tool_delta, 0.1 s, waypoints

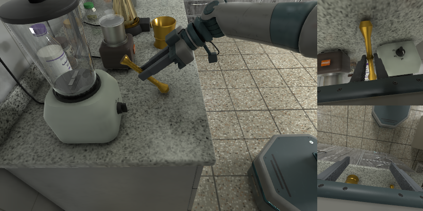R 272 188 702, 0 100 0, -1 0 -100, 128. L -64 376 489, -79 62 0, -1 0 -100, 24. Camera 459, -3 73 68, 100 5 0

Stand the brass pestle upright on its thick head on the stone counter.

R500500500500500500500 L507500455501501501496
